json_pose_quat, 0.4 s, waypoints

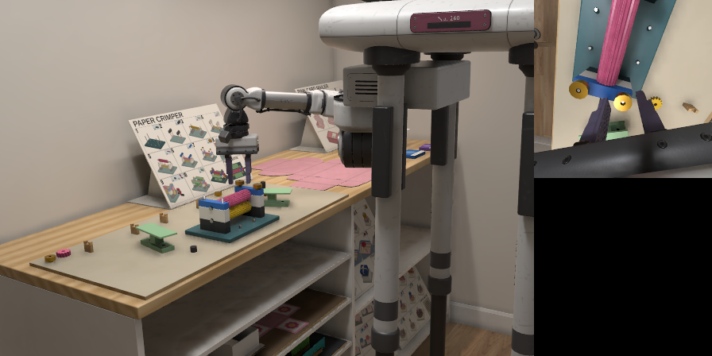R 652 -71 982, -1 0 -100, 87 49 -1, 37. Base. Camera -369 1233 1381, 56 -79 -23, -82 -57 -4
{"arm": {"position": [0.652, -0.071, 0.982], "rotation": [0.002, -0.505, -0.863, 0.003], "gripper": 0.037}, "base": [0.000, 0.000, 0.000]}

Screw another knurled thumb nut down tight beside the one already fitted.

{"arm": {"rotation": [-0.001, -0.069, -0.998, 0.003]}}
